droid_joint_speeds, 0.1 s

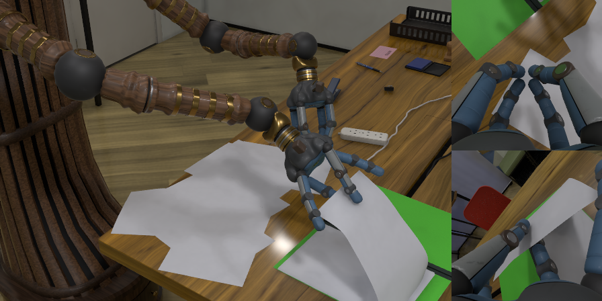R joints 11 81 -107 59 19 -51 -86, 1059 -32 207, 89 -8 -44, -44 4 -90, 0, tips 0 -6 182, 127 0 172, 0 11 184, -126 0 172. L joints 55 46 -68 91 59 -74 110, 815 271 112, 42 -41 -81, -9 -91 41, 16, tips 0 17 179, 17 0 179, 0 -18 179, -18 0 179. Torso joints 328. Base. Camera 1471 -1064 998, -50 69 -52, 82 58 -2

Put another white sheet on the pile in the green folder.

[0.16, -0.03, -0.10, 0.48, 0.20, -0.26, 0.03, 1.00, 0.000, 0.000, 0.000, 0.000, 0.000, 0.000, 0.000, 0.000, 0.000, 0.000, 0.000, 0.000, -0.01, 0.02, 0.01, 0.03, 0.01, -0.03, 0.03, 0.92, 0.000, 0.000, 0.000, 0.000, 0.000, 0.000, 0.000, 0.000, 0.000, 0.000, 0.000, 0.000, -0.024, 0.000, 0.000, 0.00]
